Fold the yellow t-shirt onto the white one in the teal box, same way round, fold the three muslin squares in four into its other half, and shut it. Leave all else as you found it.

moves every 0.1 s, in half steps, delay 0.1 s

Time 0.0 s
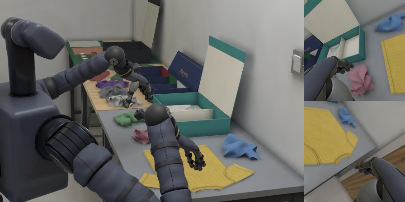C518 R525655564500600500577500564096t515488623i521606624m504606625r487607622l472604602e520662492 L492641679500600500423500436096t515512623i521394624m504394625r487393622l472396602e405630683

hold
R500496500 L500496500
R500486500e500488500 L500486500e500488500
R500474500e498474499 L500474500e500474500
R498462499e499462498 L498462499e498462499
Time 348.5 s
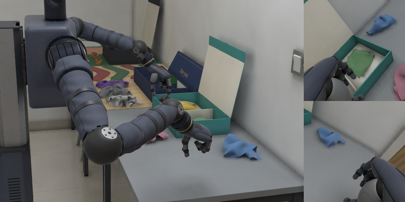C518 R541657603499596527594492534029t515516625i515577626m506543574r490540566l479539559e474615515 L514651743499599490400499509024t515481625i515426625m506456574r490460566l479461560e417585773

hold
L500500500t500495500i500503500
L497500489502506501500t500494500i500504500
L494502473504514501500t500494500i500504500
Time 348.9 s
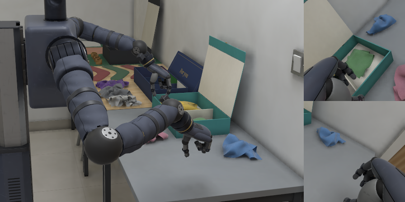C518 R541657603499596527594492534029t515516625i515577626m506543574r490540566l479539559e474615515 L514651742498600491401499511020t515477625i515428625m506456574r490460566l479461560e417585773

L489504455506524502500t500495500i500504500
L486508443506530500500i500504500e517496499
L485508439508532500500i500504500
L484506441508532500500t500496499l500500499
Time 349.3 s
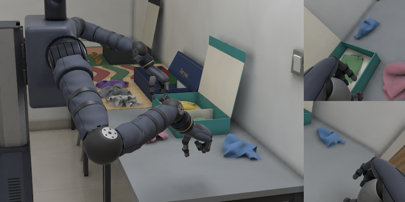C518 R541657603499596527594492534029t515516625i515577626m506543574r490540566l479539559e474615515 L512652731496600496405498530013t515472625i515433625m506456574r490460566l479461560e420584773

L483508445508532502500t501491498i501507499m500500498r500500498l500499498
L483510445508532502500t500498500i500502500m499500500r499500500l500499500
L483510447508532500500t499503500i499499500m500500501r500500501l500500501
L484510451508532500500t499505501r500500501
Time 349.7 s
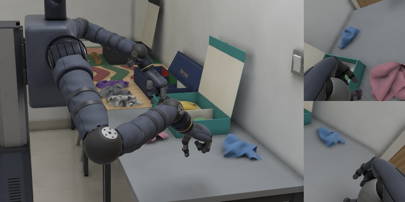C518 R541657603499596527594492534029t515516625i515577626m506543574r490540566l479539559e474615515 L508654720495600504415494552007t515469624i516436625m506457574r490460566l479461559e424586772

L483510453506532500500
L482512455506532500500
L480512456506532495500
L481510459504532493500
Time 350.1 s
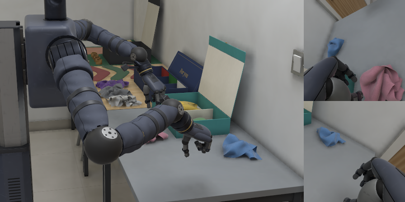C518 R541657603499596527594492534029t515516625i515577626m506543574r490540566l479539559e474615515 L504657711498600510429492570011t515471624i515435625m507456574r490460566l479461560e429587772

L481508459502532492500
L483510461504532493500
L482512463505532491500
L481514465503532490500
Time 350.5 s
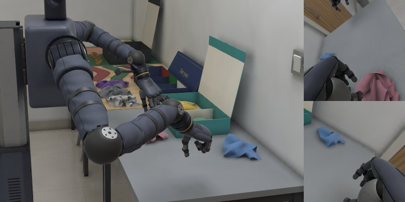C518 R541657603499596527594492534029t515516625i515577626m506543574r490540566l479539559e474615515 L501659702507599512447493585011t515471625i515435625m507456574r490460566l479461560e431589771

L479516466502532492500
L478520470504532493500e513502498
L477524472505530491500
L478530477503528490500
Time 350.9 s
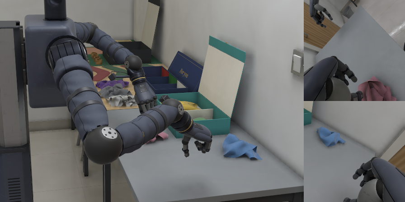C518 R541657603499596527594492534029t515516625i515577626m506543574r490540566l479539559e474615515 L497663696516598513468493594011t515471625i515435625m507456574r490460566l479461560e434590770

L480538483500520492500
L484540491498512493500
L491526495
hold
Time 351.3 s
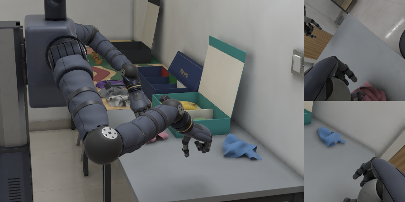C518 R541657603499596527594492534029t515516625i515577626m506543574r490540566l479539559e474615515 L493670693522597510478495597011t515471625i515435625m507456574r490460566l479461560e433593770

hold
L500500500
hold
L499504498
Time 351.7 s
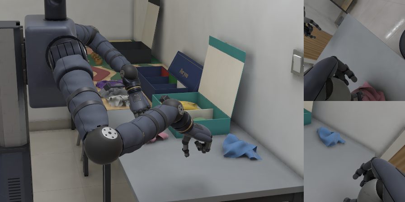C518 R541657603499596527594492534029t515516625i515577626m506543574r490540566l479539559e474615515 L493670693522597510478495597011t515471625i515435625m507456574r490460566l479461560e433593770

L497510495
L498514493
L500518492
L500520494
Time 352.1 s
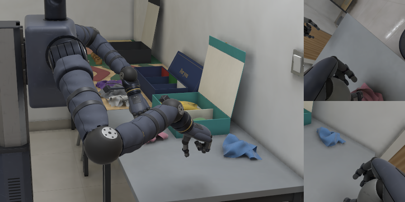C518 R541657603499596527594492534029t515516625i515577626m506543574r490540566l479539559e474615515 L493673692522597510478495597011t515471625i515435625m507456574r490460566l479461560e435595769

L501522496
L502520499
L506520500
L508514500
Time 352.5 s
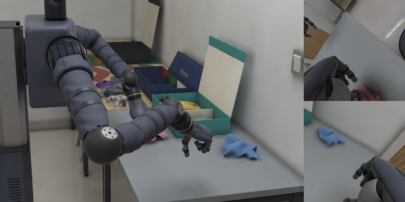C518 R541657603499596527594492534029t515516625i515577626m506543574r490540566l479539559e474615515 L494678691522597510477495597011t515471625i515435625m507456574r490460566l479461560e436598768

L508508502
L506502502
hold
hold
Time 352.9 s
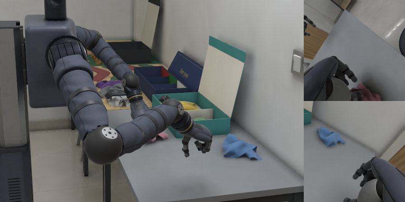C518 R541657603499596527594492534029t515516625i515577626m506543574r490540566l479539559e474615515 L495679691522597510478495597011t515471625i515435625m507456574r490460566l479461560e437598768

L500500500
Lt500495500i500503500
L499500502t500494500i500504500
L499500504t500494500
L498500506t500495500i500504500
L498500506t500495500i500504500
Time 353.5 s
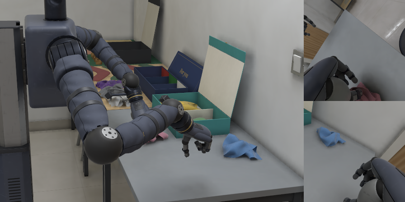C518 R541657603499596527594492534029t515516625i515577626m506543574r490540566l479539559e474615515 L495679692522597510478495597003t515465625i515438625m507456574r490460566l479461560e437598768

Lt500495500i500504500
L499500504t500495500i500504500
Lt500495500i501504500
Lt500494500i501505500
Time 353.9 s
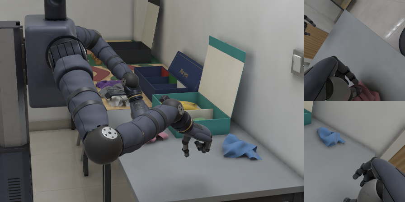C518 R541657603499596527594492534029t515516625i515577626m506543574r490540566l479539559e474615515 L495679693522597510478495597000t515460625i516443625m507456574r490460566l479461560e436597768

Li501505500
Lt500494499i501506499
Lt500495499i500505499
Lt500489497i501511497m500500499r500500499l500500499
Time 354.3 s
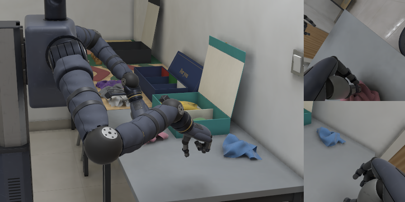C518 R541657603499596527594492534029t515516625i515577626m506543574r490540566l479539559e474615515 L495679693522597510478495597000t515458626i516444627m507456574r490460566l479461560e436597768

Lt501484494i502517494m500500497r500500497l501500497
Lt502479493i504520493
Lm500500497r500500497l501499497
Lm500500497r500500497
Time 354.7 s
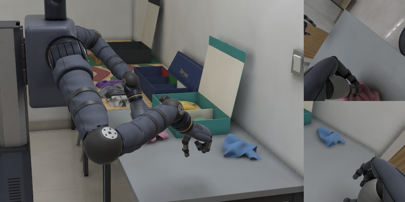C518 R541657603499596527594492534029t515516625i515577626m506543574r490540566l479539559e474615515 L495679693522597510478495597000t515459626i517446626m507456572r490460563l479461557e436597768

Lm500500497r500500497l500500498
Lm500500497r500500497l500500498
Lm500500497r500500497l500500498
Lm500500497l500499498
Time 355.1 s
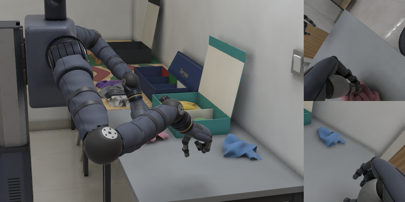C518 R541657603499596527594492534029t515516625i515577626m506543574r490540566l479539559e474615515 L495679693522597510478495597000t516459626i518446626m507456568r490460560l479460554e436597768

Lm500500497r500499498l500499498
Lm500500497l500499498
Lr500499499
Lm500499498r499499499l500499499
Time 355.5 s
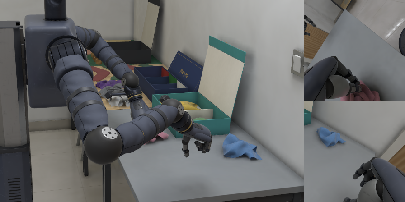C518 R541657603499596527594492534029t515516625i515577626m506543574r490540566l479539559e474615515 L495679693522597510478495597000t516459626i518446626m507456563r490459557l478459551e436597768

hold
Lr500499499
Lr500498499
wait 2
L500490500498500501500
R499498502502500501500 L502476499495498503500
R497494503504500501500 L507460498492494506500
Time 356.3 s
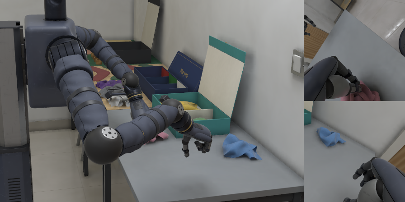C518 R541657603499596527594492534029t515516625i515577626m506543574r490540566l479539559e474615515 L495677693521597509477496597000t516459626i518446626m507455563r490457556l478458551e436596769

R496492505508500502500 L512444495489488507500
R498490508510500501500 L517434491488482507500
R499488510513500500500 L521434487490476505500e503476503
R498488514515500500500 L524434484491474503500
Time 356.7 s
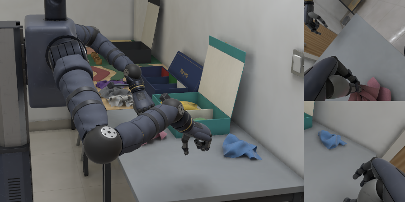C518 R541655605498595533594490533029t515516625i515577626m506543574r490540566l479539559e473614514 L497665691516599503467502595000t516458626i518446626m507455563r490457556l478458551e435592770

R497488516516500503500 L527434481491474503500
R499486516516502503500 L529438482493474504500
R499486516516502501500t500502500i500497500 L531440482493474502500
R499486518515500500500t500503499i500496499 L528446483491472502500
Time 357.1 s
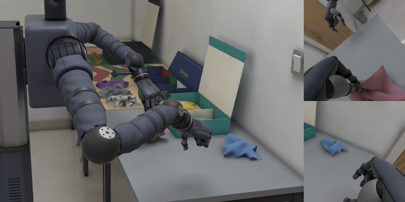C518 R540652609497590543594488531028t515516625i515577626m506543574r490540566l479539559e472615514 L503652687513599500450506586000t516458626i518446626m507455563r490457556l478458551e438589769

R499488516514500502500t501509499i501491499m500500498r500501498l500500499 L526450483492472500500
R499486516513500500500t500502500i500497500m499500500r500500499l500500501 L526456483492472498500
R500488515513500500500t500506499i500493499m500500499r500500499l500500499 L526458485493472496500
R500486515511500499500t499499500i499502500m500500501r500500501l500500501 L524462484491472495500
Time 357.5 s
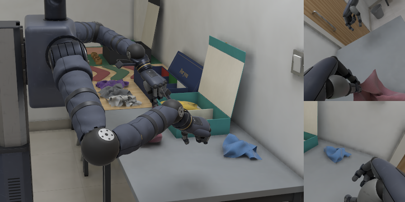C518 R540650613497585552594485530020t515522624i515570625m506543573r490540565l479539559e472616514 L509642684514599497433511573000t516458626i518446626m507455563r490457556l478458551e441589768

R500486515510502501500i500502500 L522462482491472495500
R499486516510502501500 L522464484493470496500
R499486516513500500500 L524466484493470496500
R500486515513500500500 L524468484493472496500e531500487
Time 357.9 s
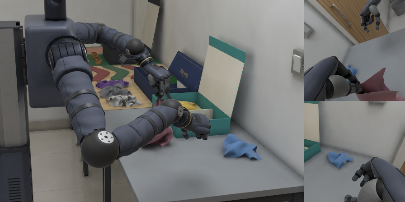C518 R540646616497581558595483528020t515522624i515571625m506543574r490540566l479539560e472618515 L514634680518598495420518557000t516459626i518447626m507455563r490457556l478458551e446590766

R500488515511500499500 L524468484493472496500e534498485
R500488515510500501500 L522468484493472496500
R498490512510500501500 L521472486493472496500
R501490511511500499500 L521472487494472494500
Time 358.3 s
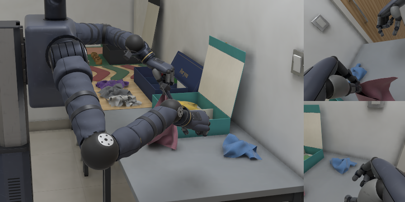C518 R540644620497576565595481527020t515522624i515571625m506543574r490540566l479539560e472620517 L519627677522597493410523538000t516459626i518447626m507455563r490457556l478458551e454590762

R501490511511500499500 L520472489494470492500
R499492510511500499500 L518472489497472491500
R499492510509500498500 L518474489500472492500
R499494510508498500500 L518474489500472492500
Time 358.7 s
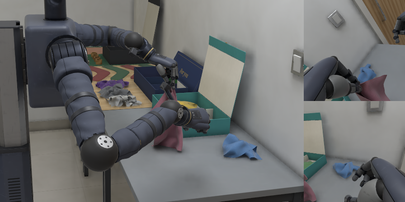C518 R540642622498571571594478525020t515522624i515571625m506543574r490540566l479539560e471622517 L524621674529596495406529518000t516459626i518447626m507455563r490457556l478458551e462591757

R501492511508498500500 L518476489501472490500
R500494508506498500500 L517476491501472490500e548490460
R500494508507498498500 L517478493501472490500
R500494508509498498500 L517478493501472490500
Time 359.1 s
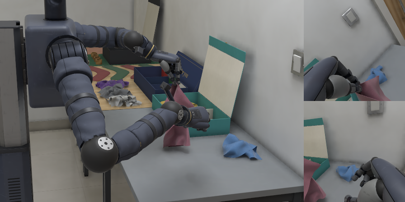C518 R540640624497567574594477525020t515522624i515571625m506543574r490540566l479539560e471623518 L528616673536593502407536498000t516459626i518447626m507455563r490457556l478458551e472590749

R500494508509498498500 L517480493500472492500
R500496506506498500500 L514482494500474492500
R499498504504500499500 L512486495500480494500
R499498504504500499500 L505492497501488496500
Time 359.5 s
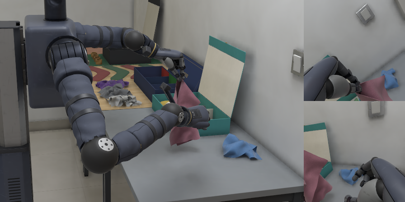C518 R540639626496563578593475525020t515522624i515571625m506543574r490540566l479539560e471623518 L531612671540591509411541480000t516459626i518447626m507455563r490457556l478458551e479590741

hold
hold
hold
hold
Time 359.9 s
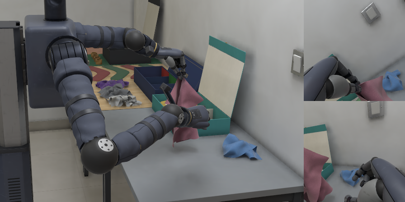C518 R540639626496562579593474525020t515522624i515571625m506543574r490540566l479539560e471624518 L532611671541591511412542477000t515459626i518447626m507455563r490457556l478458551e480590740

hold
hold
hold
L500500500
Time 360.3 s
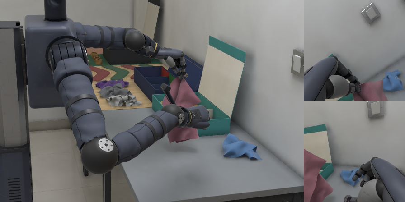C518 R540639626496562579593474525020t515522624i515571625m506543574r490540566l479539560e471624518 L532611671541591511412542477000t514458626i518447626m507455563r490457556l478458551e480590740

Li501517493
hold
hold
hold
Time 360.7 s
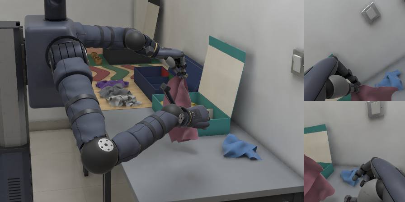C518 R540639626496562579593474525020t515522624i515571625m506543574r490540566l479539560e471624518 L532611671541591511412542477000t511457625i519449626m506455562r490457556l478458551e480590740

hold
hold
hold
hold
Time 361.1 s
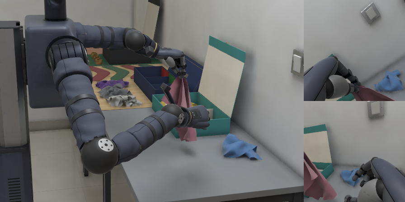C518 R540639626496562579593474525020t515522624i515571625m506543574r490540566l479539560e471624518 L532611671541591511412542477000t511457625i519449626m506455562r490457556l478458551e480590740

hold
hold
hold
hold
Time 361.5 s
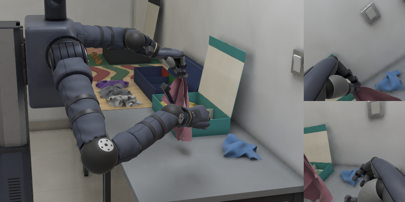C518 R540639626496562579593474525020t515522624i515571625m506543574r490540566l479539560e471624518 L532611671541591511412542477000t511456625i519449626m506455562r490457556l478458551e480590740

hold
hold
hold
hold
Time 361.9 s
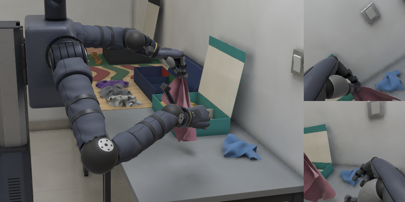C518 R540639626496562579593474525020t515522624i515571625m506543574r490540566l479539560e471624518 L532611671541591511412542477000t511456625i519449626m506455562r490457556l478458551e480590740

hold
hold
hold
hold
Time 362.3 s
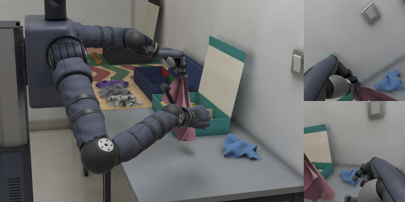C518 R540639626496562579593474525020t515522624i515571625m506543574r490540566l479539560e471624518 L532611671541591511412542477000t511456625i519449626m506455562r490457556l478458551e480590740

hold
hold
hold
hold
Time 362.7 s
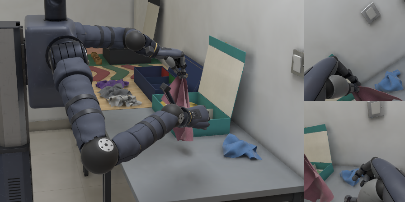C518 R540639626496562579593474525020t515522624i515571625m506543574r490540566l479539560e471624518 L532611671541591511412542477000t511456625i519449626m506455562r490457556l478458551e480590740

hold
hold
hold
hold
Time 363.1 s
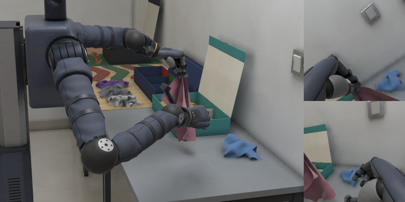C518 R540639626496562579593474525020t515522624i515571625m506543574r490540566l479539560e471624518 L532611671541591511412542477000t511456625i519449626m506455562r490457556l478458551e480590740

hold
hold
hold
hold
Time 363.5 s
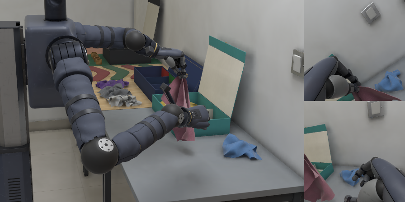C518 R540639626496562579593474525020t515522624i515571625m506543574r490540566l479539560e471624518 L532611671541591511412542477000t511456625i519449626m506455562r490457556l478458551e480590740

hold
hold
hold
hold
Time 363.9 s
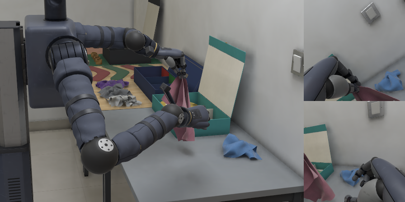C518 R540639626496562579593474525020t515522624i515571625m506543574r490540566l479539560e471624518 L532611671541591511412542477000t511456625i519449626m506455562r490457556l478458551e480590740

hold
hold
hold
hold
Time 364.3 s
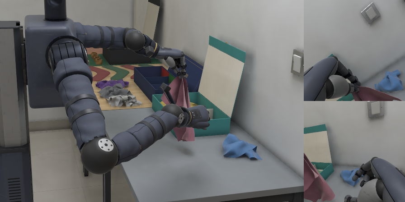C518 R540639626496562579593474525020t515522624i515571625m506543574r490540566l479539560e471624518 L532611671541591511412542477000t511456625i519449626m506455562r490457556l478458551e480590740

hold
hold
hold
hold
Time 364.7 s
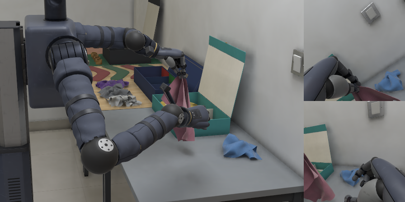C518 R540639626496562579593474525020t515522624i515571625m506543574r490540566l479539560e471624518 L532611671541591511412542477000t511456625i519449626m506455562r490457556l478458551e480590740

hold
hold
R490490505501504502500
R480480511504510507500
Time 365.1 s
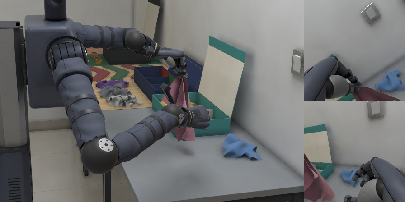C518 R540639626497562579593474524020t515522624i515571625m506543574r490540566l479539560e470625519 L532611671541591511412542477000t511456625i519449626m506455562r490457556l478458551e480590740

R473472519509518511500
R469468526512522514500
R470472529512524516500
R474476530512524516500
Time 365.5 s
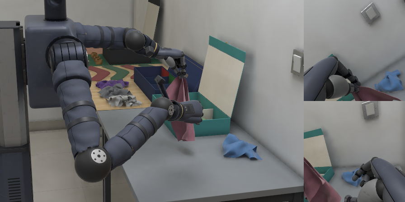C518 R534632631502556583598482510020t515522624i515571625m506543574r490540566l479539560e464638528 L532611671541591511412542477000t511456625i519449626m506455562r490457556l478458551e480590740

R480482532512526516500
R481488534512526516500
R483494537512524514500
R486496538512522514500
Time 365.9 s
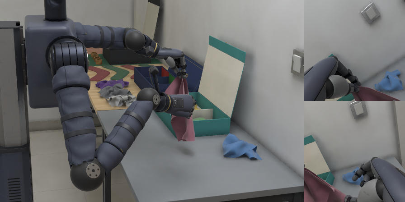C518 R530629638512549586599493490021t515522624i515571625m506543574r490540566l479539560e458651545 L532611671541591511412542477000t511456625i519449626m506455562r490457556l478458551e480590740

R492502539507516511500
R498510541
R506520542
R512526543502500501500
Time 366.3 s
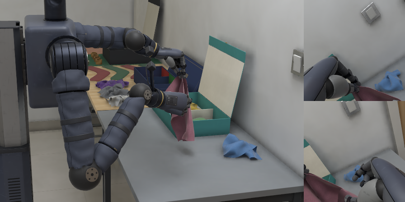C518 R529630646517546587598500481021t515522624i515571625m506543574r490540566l479539560e457657559 L532611671541591511412542477000t511456625i519449626m506455562r490457556l478458551e480590740

R514528544
R513524541500500500500e505506531
R511518533
R508512523
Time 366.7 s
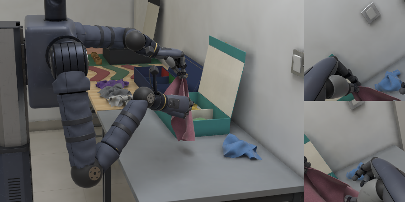C518 R532635655517546587598500481021t515522624i515571625m506543574r490540566l479539560e457658566 L532611671541591511412542477000t511456625i519449626m506455562r490457556l478458551e480590740

R505506512
hold
hold
hold
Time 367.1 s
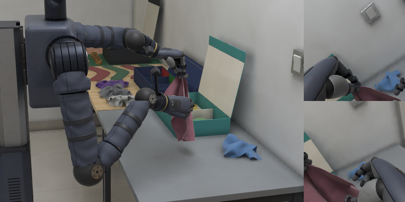C518 R533636658517546587598500481021t515522624i515571625m506543574r490540566l479539560e458659567 L532611671541591511412542477000t511456625i519449626m506455562r490457556l478458551e480590740

Rt500505500i499496500
R502500499
Ri500496500
R502500499t500503500i500495500
R502500499t500503500i500495500
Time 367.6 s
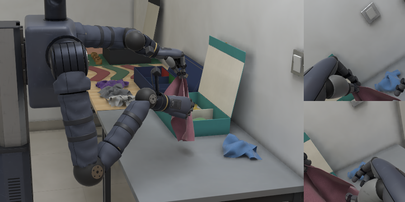C518 R533636657517546587598500481013t515527624i515567625m506543574r490540566l479539560e458659567 L532611671541591511412542477000t511456625i519449626m506455562r490457556l478458551e480590740

R502500499t500503500i500495500
R502500499t500503500i501495500
R502500501t500504500i501495500
R504500501i501495500
